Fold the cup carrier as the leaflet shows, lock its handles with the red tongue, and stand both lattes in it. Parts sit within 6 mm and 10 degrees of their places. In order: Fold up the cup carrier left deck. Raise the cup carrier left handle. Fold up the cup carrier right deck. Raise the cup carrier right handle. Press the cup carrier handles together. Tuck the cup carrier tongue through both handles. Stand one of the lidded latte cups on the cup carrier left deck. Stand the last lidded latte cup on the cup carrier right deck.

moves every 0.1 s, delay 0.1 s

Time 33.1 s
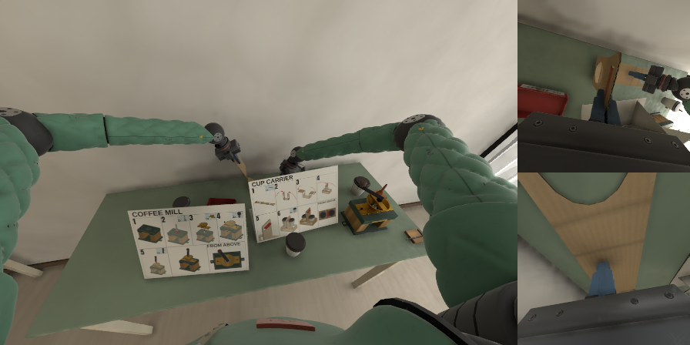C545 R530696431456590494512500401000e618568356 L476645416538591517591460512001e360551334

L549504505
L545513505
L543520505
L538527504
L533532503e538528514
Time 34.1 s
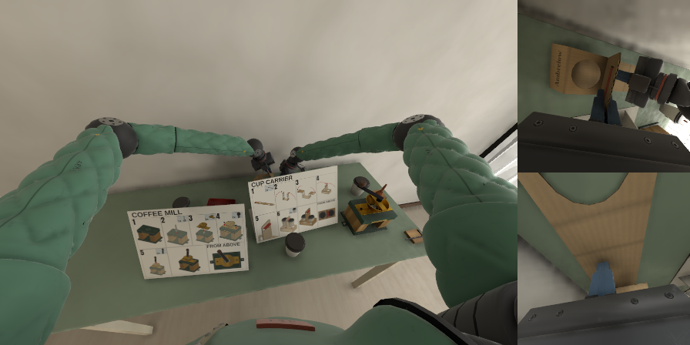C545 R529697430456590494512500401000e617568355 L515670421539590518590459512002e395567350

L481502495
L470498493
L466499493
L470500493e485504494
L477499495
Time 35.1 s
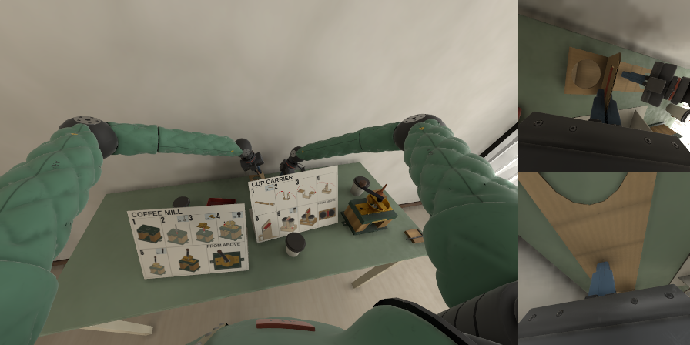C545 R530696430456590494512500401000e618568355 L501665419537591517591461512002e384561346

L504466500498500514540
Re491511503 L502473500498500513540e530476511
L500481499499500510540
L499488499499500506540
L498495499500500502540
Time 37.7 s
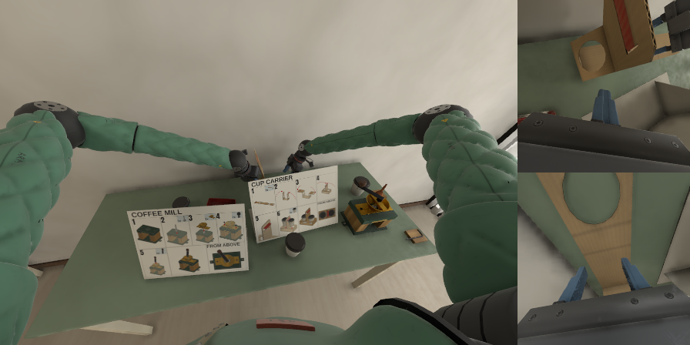C545 R542686430458591495513500401073e626558351 L495664401538587533589477461000e371553341

R535491502500500498500 L491545501513511500500e498547494
R536492501500500498500 L494543502512510501500e501545494
R534493501 L501532505511506502500e508541497
R531496501500500498500e511515490 L508521508510502504500
R524501501e505520495 L515508513508498505500
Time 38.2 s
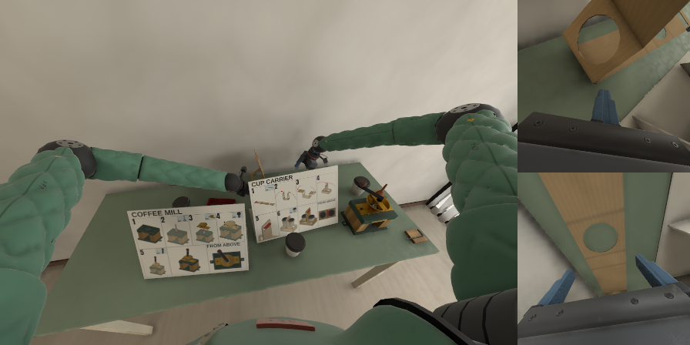C545 R561681431461592495513500401110e637556344 L492687402544578544579489440000e368577336

R518508499500500499500e498517500 L518502514506496504500
R509511500 L516504515504496503500
R502513500 L512507512502497502500
R499512499 L507509510
R498509498 L504508506
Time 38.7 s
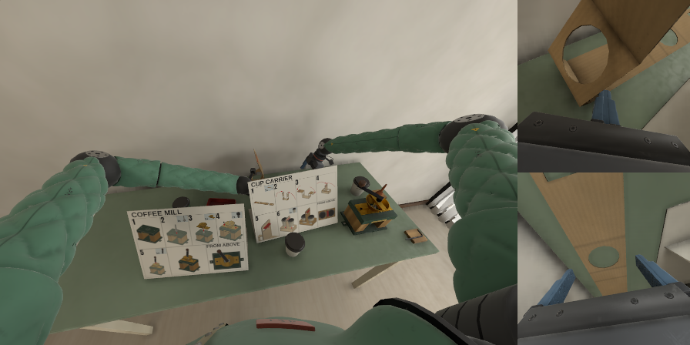C545 R569687432462592495513500401110e639562342 L500692410537577553582500443000e377586339

R499505498 L502505502
hold
hold
hold
R500502499 L500499500
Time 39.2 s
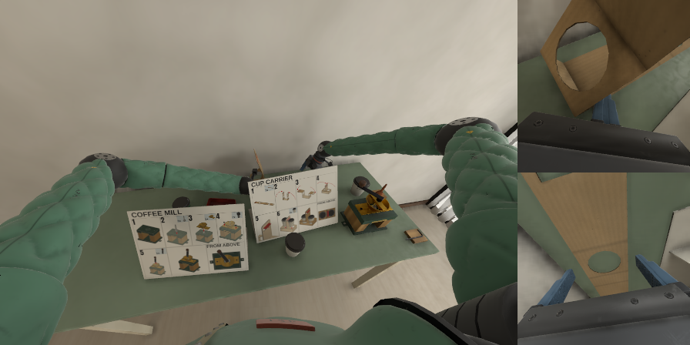C545 R569690432462592495513500401110e638564342 L502694412536576553582500443000e380588340

R500507500500500499500 L500501500
R500510500 L501502500
R500511499 L502502501
R501509498 L502502501501500499500
R501505499 L501502500
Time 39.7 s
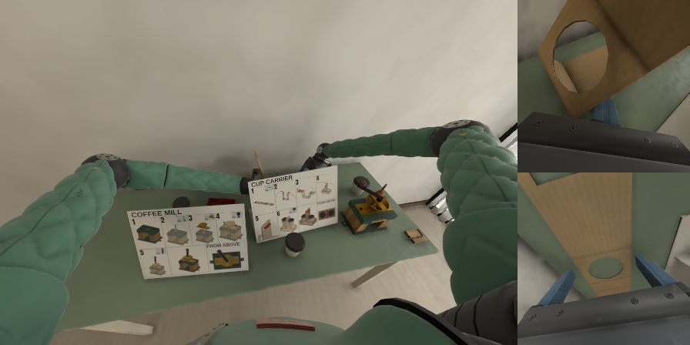C545 R570695432463593495513499401110e637567343 L503695413536576553582500443000e381589340

R500503499 L500502500
R499502499 L501502500e511500505
hold
L500502500
hold
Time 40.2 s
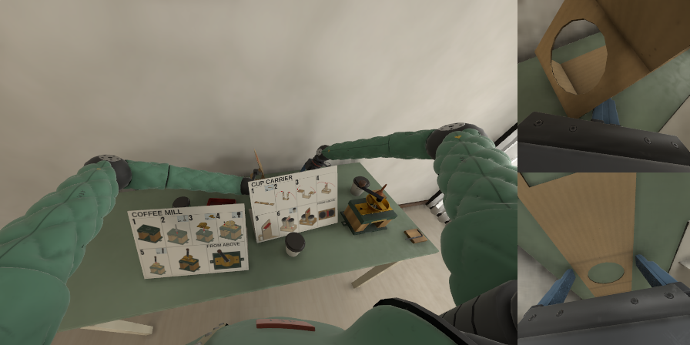C545 R570697433463593495513500401110e636569344 L503696414537576554582500443000e382590341

R500499499500500499483
hold
hold
hold
hold
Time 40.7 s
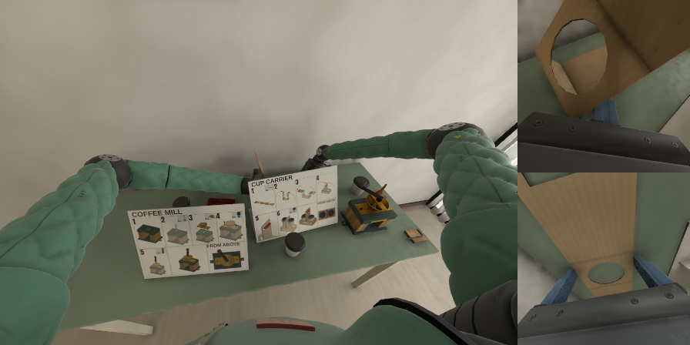C545 R570697433463593495513500401103e636568344 L503696414537576554582500443000e382590341

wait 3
R499496498501500496500
R499493498502500492500
R498489499502500487500e483489514
R497487499502500485500e482491514
R496486499502500484500e482492512
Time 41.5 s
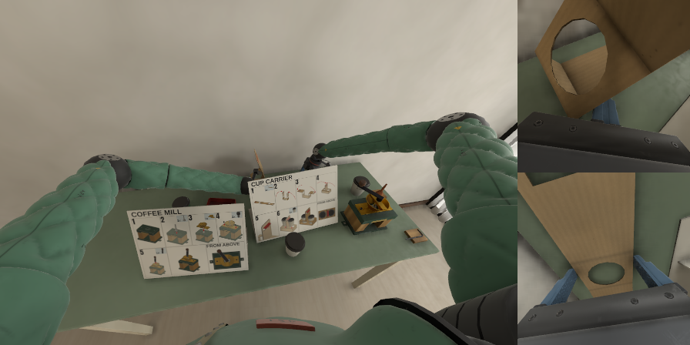C545 R570694432478597497513500401103e633562346 L503695414537576554582500443000e382589341

R496486498502500484500e482497512
R495488498502500484500e481501512
R494488498502500484500e480503512
R493487498502499484500e479504512
R492488498502499484500e477508513
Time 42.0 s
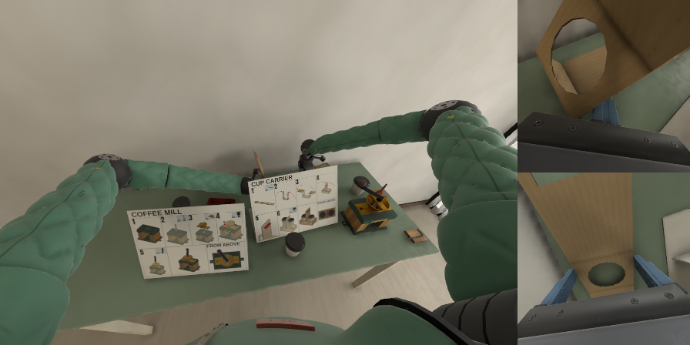C545 R569689432509600501512500401103e627556351 L503696414537576554582500443000e382590340

R492490497502500484500e479512511
R491490497502500484500e478514511
R490490497502500484500e475516512
R489490498502500485500e474517512
R489492497502500485500e474519511
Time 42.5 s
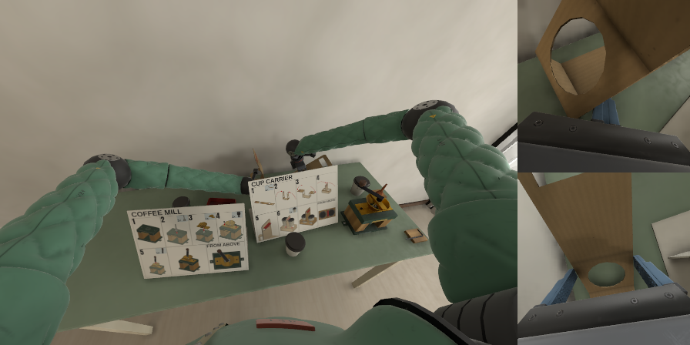C545 R566684432540591505512500401103e619558356 L503696414537576554582500443000e382590341

R489492497502500484500e472519511
R489493497502500484500e467517513
R488492498502499484500e467518512
R490493498502499486500e472521509
R492495497502500490500e477517507
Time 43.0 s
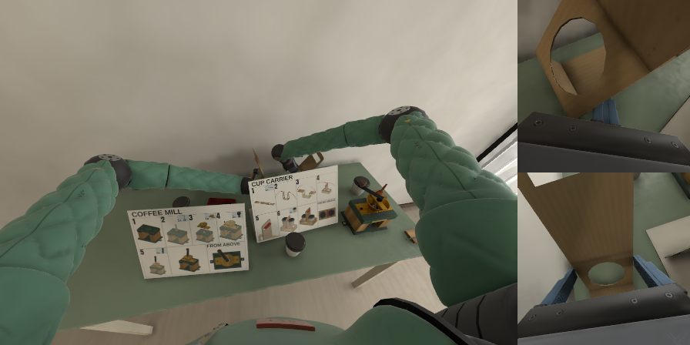C545 R561680431565575508512500401103e607564361 L504696414537576554582500443000e383590341

R495497498501500494500e482511505
R497497498
R497491498
R495485498500500501500
R491480497
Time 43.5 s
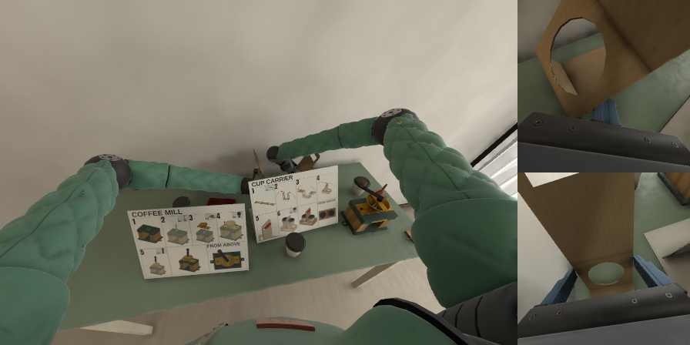C545 R559678431571570509512500401103e603566362 L504696414537576554582500443000e383590340

R487477497500500501500
R484479497
R487485497499500501500
R492492498
R497497499500500500510
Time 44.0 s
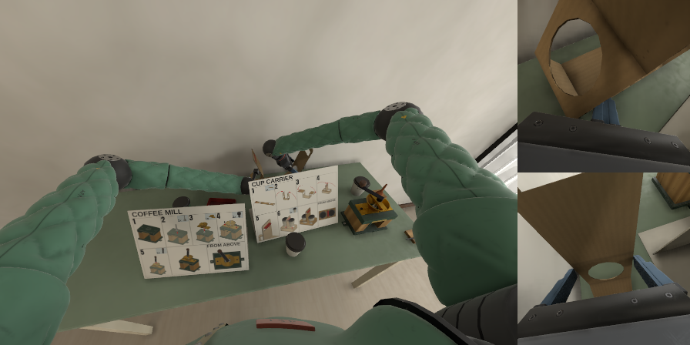C545 R553669430569572509512500401103e603562363 L504695414537575554582500443000e383590341

hold
hold
hold
hold
hold
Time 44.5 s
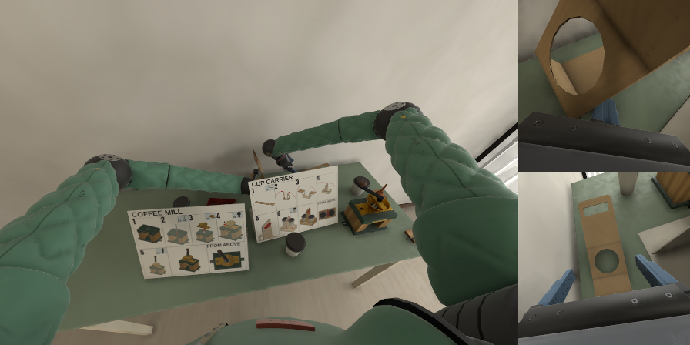C545 R553669430569572509512500401110e603562363 L504696414537576554582500443000e383590340

hold
hold
R503496499499496502500
R507494500499493505500
R512492500499491508500
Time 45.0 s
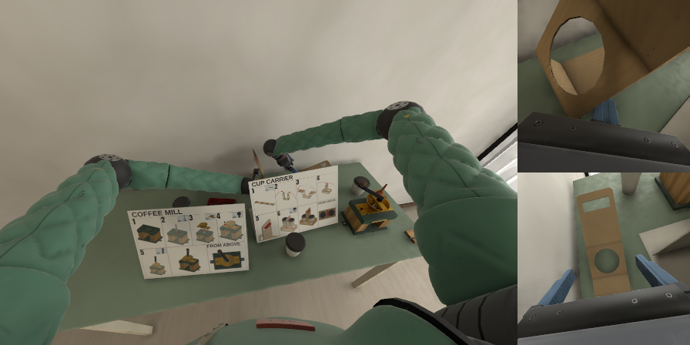C545 R554668430567573511516500401110e605561362 L504696413537576554582500443000e383590340

R513491500498489509500
R515491500497487510500
R516490500497486511500e529492486
R516491501497486511500
R516491501498486512500
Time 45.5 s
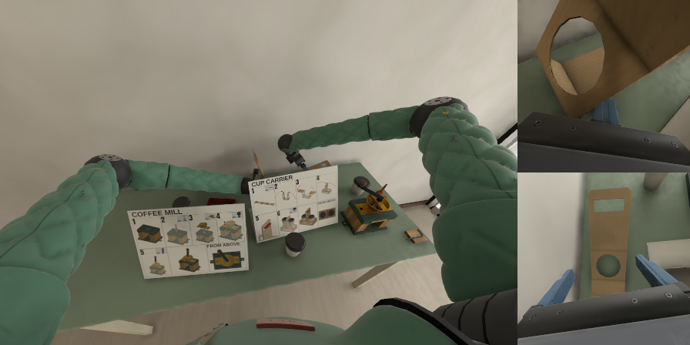C545 R561664431549585521538501408110e622555354 L504696414537576554582500443000e383590341

R517493502498486512500
R518493503498486512500
R518495503498486513500
R518496504499487513500
R519496504499487512500
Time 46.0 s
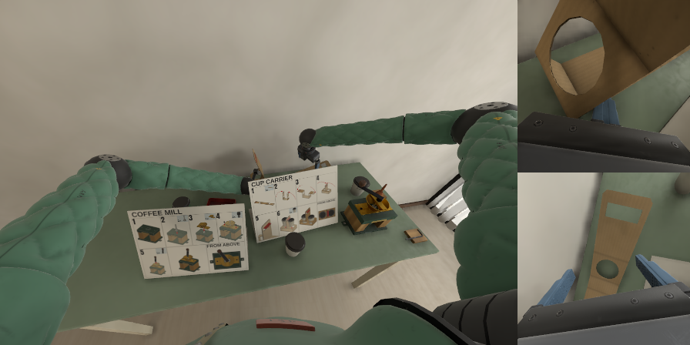C545 R571662433521594527560510421110e641553341 L503696414537576554582500443000e382590341

R519495503499487512500
R518495503499487512500e517503484
R519495503499487513500
R518494503499487513500
R519495502499486512500
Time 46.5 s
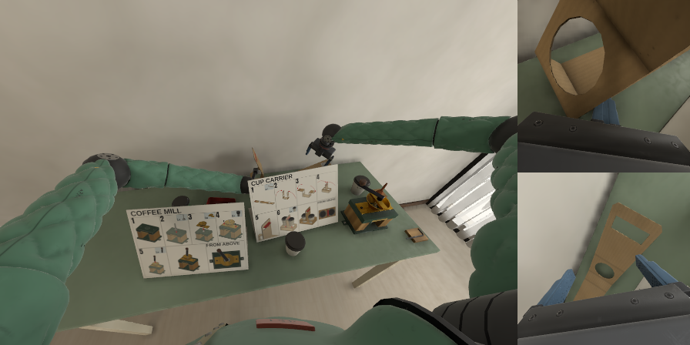C545 R582658435492596528574524438110e655553328 L503694414537576554582500443000e382589341

R519495501499486512500
R519496501499487513500
R521497499499487513500
R521499497500486513500
R521501495502487513500
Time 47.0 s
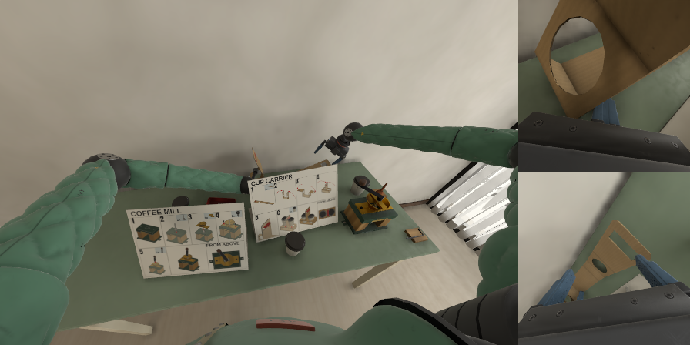C545 R593657436463591520580542457110e662559318 L503694414537576554582500443000e381589341

R521502493503487513500
R519503493504487513500
R514503494504488513500e496518501
R509503495504488513500
R505502497505488513500
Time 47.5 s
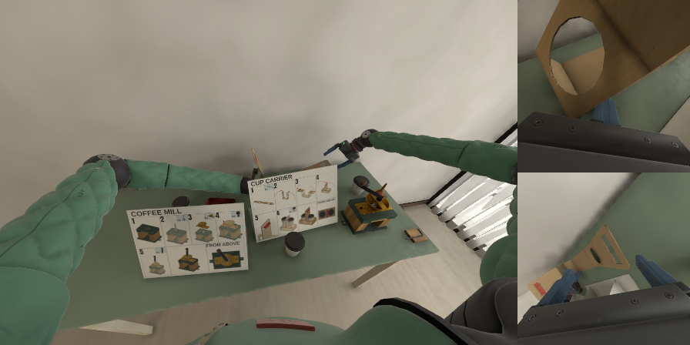C545 R603661433438577514574564479110e666568311 L503696414537576554582500443000e381590341

R503504497505488513500
R502502497504488513500
R500503497504489513500
R496505497504491511475
R488509496503492509500
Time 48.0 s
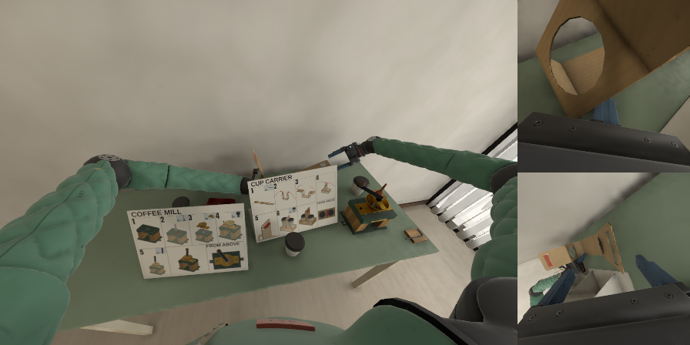C545 R604663432419559504559581501110e663578313 L503696414537576554582500443000e381590341

R482511497502495506500
R476514498501497503500
R476513498
R479510498
R486506498500500500500
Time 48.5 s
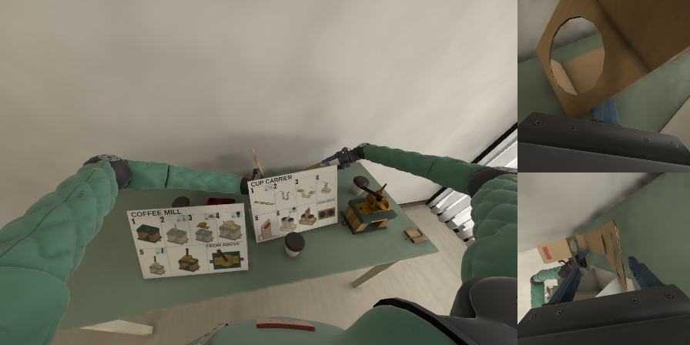C545 R594671431415552500552585507085e658586317 L503696414537576554582500443000e381590341

R493502499
R497500499
hold
R499498499500500500460
R499498499500500500460
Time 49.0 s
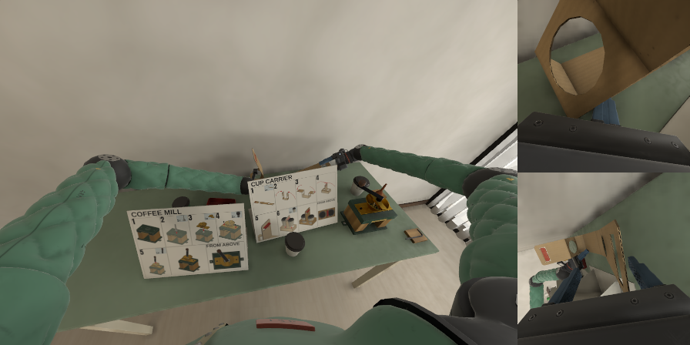C545 R591672432415552500552585507085e656587318 L503696414537575554582500443000e382590341

R499498499500500500460
R499498498500500500460
R499498498500500500460
R500498499500500499477
hold
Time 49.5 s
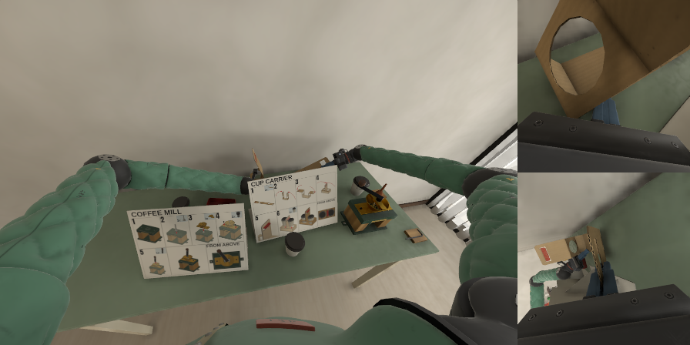C545 R591672431415552499552585506002e656587318 L503696414537575554582500443000e382590341

hold
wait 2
R495491498501500496500
R490482497502500491500
R484474497502500486500e502475506
R480471496502500483500e501471508
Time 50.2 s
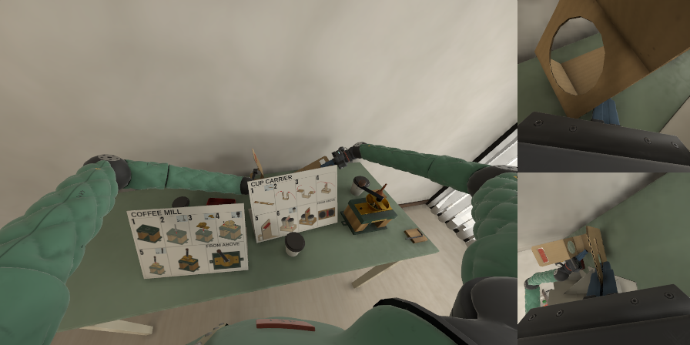C545 R589669431418558500557581507001e658583317 L503696414537576554582500443000e381590340

R476470496503500482500e499471509
R475472495503500481500
R473474496503500481500
R471475495503499482500
R467475495502499485500
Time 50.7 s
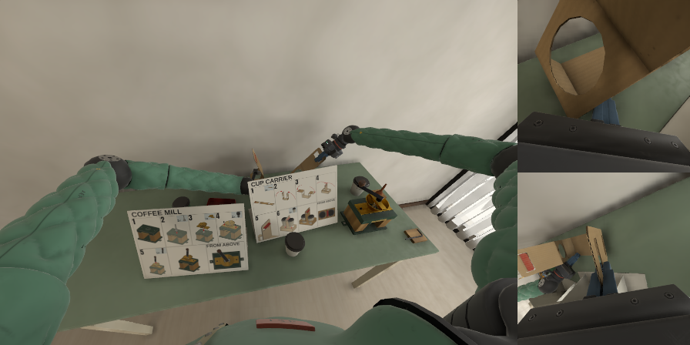C545 R577655430442582503581557510001e660566320 L503696414537575554582500443000e382590341

R463477494502500488500
R458481492501500493500
R452484491e479493523
R449492491
R447499491500499500500
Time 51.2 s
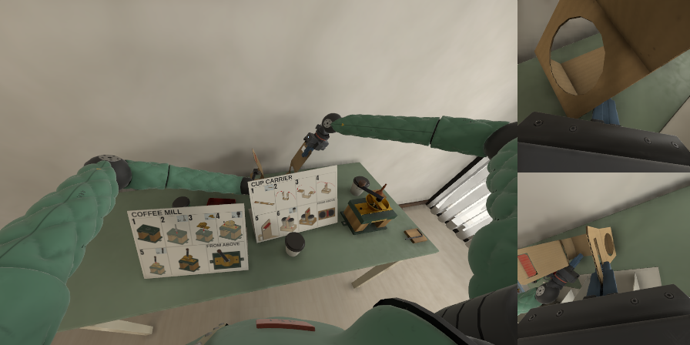C545 R556645427459591505591541511001e654557328 L503696414537575554582500443000e382590341

R449509491
R451517491
R457525492e469513525
R460532492
R468539494
